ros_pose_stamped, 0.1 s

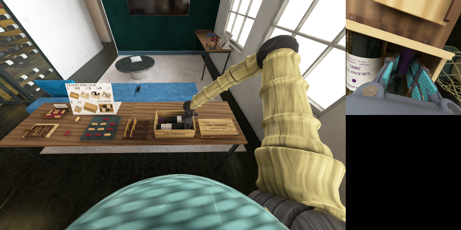R 683 -232 74, 1 -2 -100, -99 16 -1, 29. Base. Head -10 47. Camera 129 -15 843, 67 -12 -73, -18 -98 0
pose: {position: {x: 0.6826, y: -0.2315, z: 0.0743}, orientation: {x: 0.646, y: -0.763, z: 0.010, w: 0.003}}
gripper: {position: 0.0293}
base: {forward: 0.0000, left: 0.0000, turn_left: 0.000}
head: {pan: -0.176, tilt: 0.821}

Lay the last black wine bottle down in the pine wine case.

pose: {position: {x: 0.6820, y: -0.2309, z: 0.0719}, orientation: {x: 0.648, y: -0.762, z: 0.011, w: 0.003}}
gripper: {position: 0.0000}
head: {pan: -0.178, tilt: 0.822}
